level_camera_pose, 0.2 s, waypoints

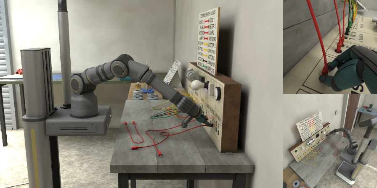R 320 420 1286, 78 62 1, -1 0 100, 0, tips 14 34 103, 15 52 105, 5 34 53. Base. Camera 499, 0 21 98, 100 0 0
R580605571578562501499500600000t500500500i500500500m500500500 B500500500

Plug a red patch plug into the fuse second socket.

R580605572578562500500500600000t500502499i500497499 B500499500
